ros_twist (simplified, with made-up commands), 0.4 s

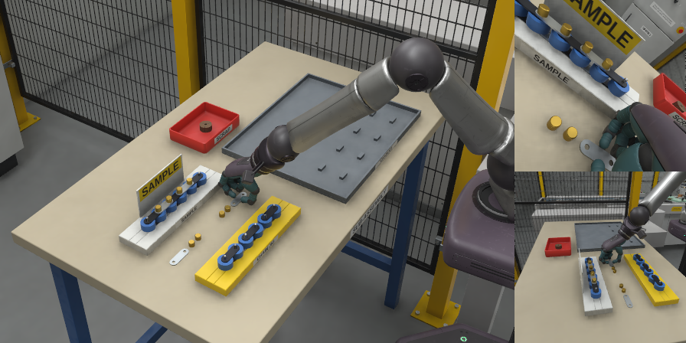R 628 181 -5, 0 0 -100, 100 -8 0, 6, tips 18 31 106, 18 60 107, 6 44 74, -10 40 66, -21 39 59. Camera -27 1287 1125, 37 -68 -63, -88 -48 0

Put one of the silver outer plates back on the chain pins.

twist: {linear: {x: -0.001, y: 0.001, z: 0.032}, angular: {x: 0.00, y: 0.00, z: 0.00}}
gripper: {position: 0.000}
thumb: {thumb_x: 0.001, thumb_y: 0.017, thumb_z: -0.007}
index: {index_x: 0.002, index_y: -0.014, index_z: -0.003}
middle: {middle_x: 0.000, middle_y: -0.001, middle_z: -0.012}
ring: {ring_x: 0.000, ring_y: 0.000, ring_z: -0.012}
little: {little_x: 0.001, little_y: 0.001, little_z: -0.009}
